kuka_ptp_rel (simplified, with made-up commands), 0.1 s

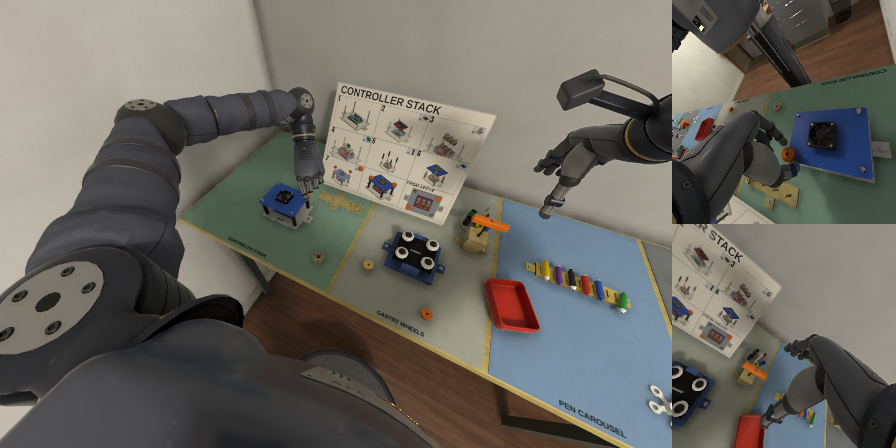R joints 84 42 -58 115 -118 103 -118, 524 -158 1093, 0 0 -100, 100 0 0, 96, tips 15 -12 123, 21 106 124, 4 106 125, -13 107 122, -28 104 102. L joints 88 52 -99 75 123 -99 -121, 487 320 899, 0 1 -100, 81 59 1, 17, tips 19 -24 124, 15 -69 125, 7 -44 65, -10 -42 57, -22 -41 53. Torso joints 658. Head 27 53. Camera 117 33 1361, 53 27 -80, 45 -89 0

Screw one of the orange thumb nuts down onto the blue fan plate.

R: PTP_REL {A1 -0.10, A2 0.07, A3 -0.01, A4 0.06, A5 -0.05, A6 -0.08, A7 0.00}
L: PTP_REL {A1 -0.66, A2 3.09, A3 1.03, A4 2.53, A5 0.99, A6 5.26, A7 7.68}
L: GRIP(20.4)
L: SET_thumb({thumb_x -1.2, thumb_y -0.7, thumb_z 0.0})
L: SET_middle({middle_x -0.5, middle_y -0.1, middle_z 0.9})
L: SET_ring({ring_x 0.0, ring_y 0.2, ring_z 1.8})
L: SET_little({little_x 0.6, little_y 0.7, little_z 1.8})
